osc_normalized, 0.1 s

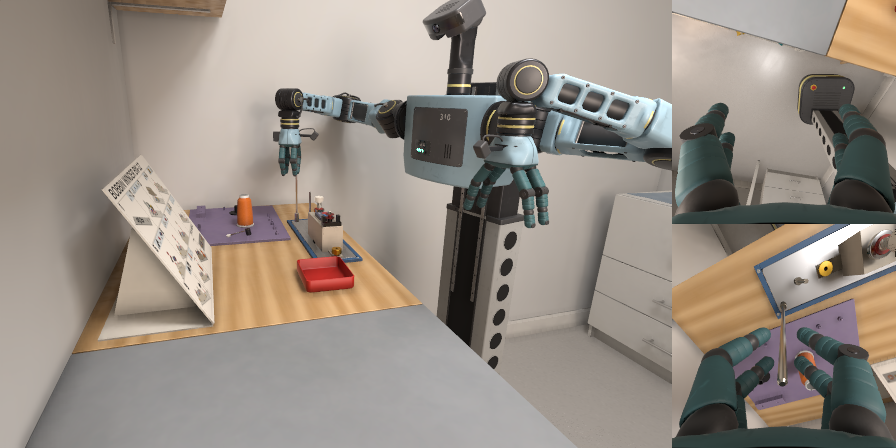R 361 -395 181, 0 0 -100, 58 81 0, 26, tips 19 -21 131, 19 21 131, -19 19 131, -19 -19 131. L 286 360 219, 0 0 -100, 0 -100 0, 112, tips 19 66 131, 19 -66 131, -19 -66 131, -19 66 131. Base. Camera 920 826 406, -49 -82 -29, -86 51 2

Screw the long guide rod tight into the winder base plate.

[-0.002, 0.002, 0.002, 0.000, 0.001, 0.027, 0.53, 0.000, 0.000, 0.000, 0.000, 0.000, 0.000, 0.000, 0.000, 0.000, 0.000, 0.000, 0.000, 0.000, 0.000, 0.000, 0.000, 0.000, 0.000, -1.00, 0.000, 0.000, 0.000, 0.000, 0.000, 0.000, 0.000, 0.000, 0.000, 0.000, 0.000, 0.000, 0.000, 0.000, 0.000]
